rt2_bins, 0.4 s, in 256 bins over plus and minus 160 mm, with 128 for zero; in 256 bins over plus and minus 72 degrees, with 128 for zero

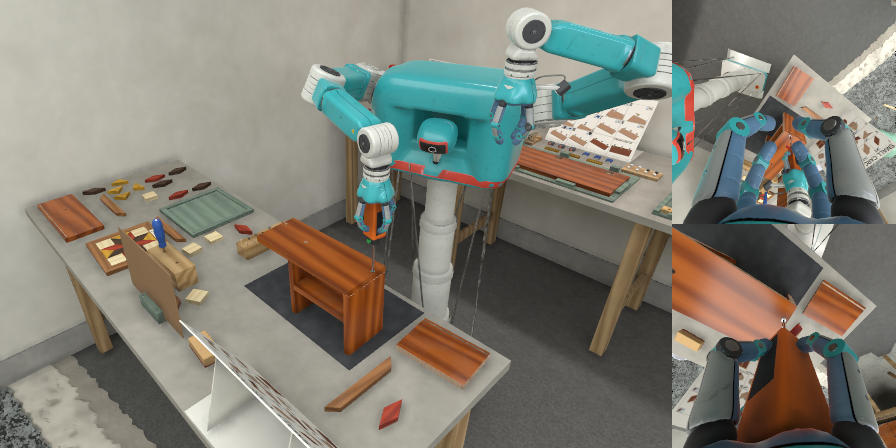R 507 -3 364, 0 -1 -100, 48 88 0, 35, tips 0 -25 122, 27 0 122, 0 23 122, -22 0 122. L 381 242 588, 1 0 -100, 44 90 0, 29, tips 0 21 123, 22 0 123, 0 -21 123, -22 0 123. Base. Camera 1391 413 967, -73 -43 -52, -50 87 -2

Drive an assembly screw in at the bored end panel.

0 128 128 127 128 128 128 215 128 128 128 128 128 128 128 128 128 128 128 128 128 128 128 128 128 128 196 128 128 128 128 128 128 128 128 128 128 128 128 128 128 128
